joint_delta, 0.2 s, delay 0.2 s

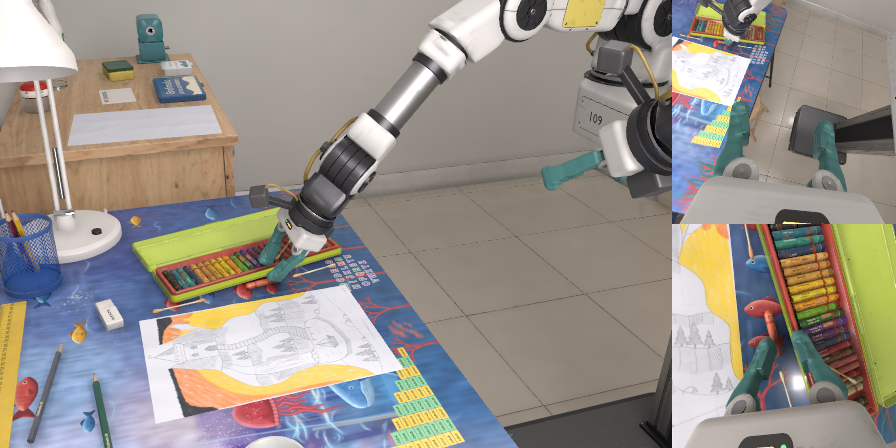R joints -13 76 -5 60 -43 20 -145, 670 -131 748, 53 -21 -82, 17 -92 34, 18. L joints 25 21 -2 116 -130 -75 -142, 407 198 990, 9 -78 -62, -100 -8 -4, 72. Torso joints 627. Camera 852 746 1250, -27 -86 -44, -95 30 0

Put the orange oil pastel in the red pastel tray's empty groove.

R568493593504525489432501 L500499500501500500500500
